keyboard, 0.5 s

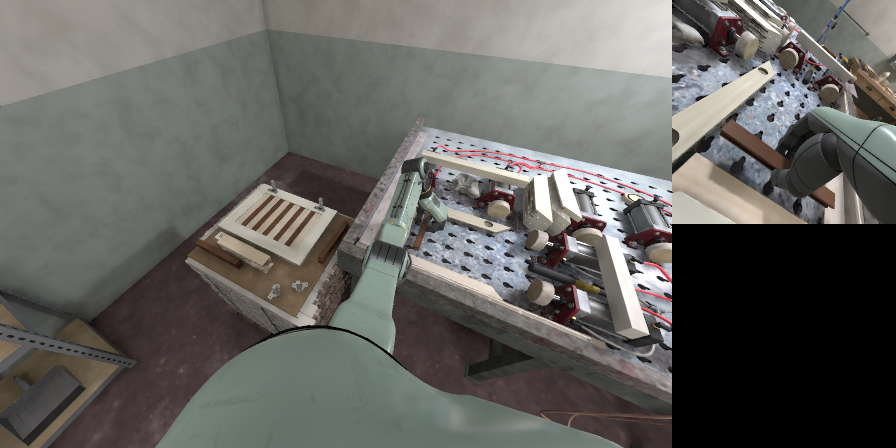R 351 680 566, -9 100 5, 88 10 -46, 18, tips 20 37 148, 31 74 150, 8 75 149, -13 52 67. Base. Head -15 50. Camera 1541, 0 77 64, 100 0 0

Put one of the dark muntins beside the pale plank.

> f20 s1 x15
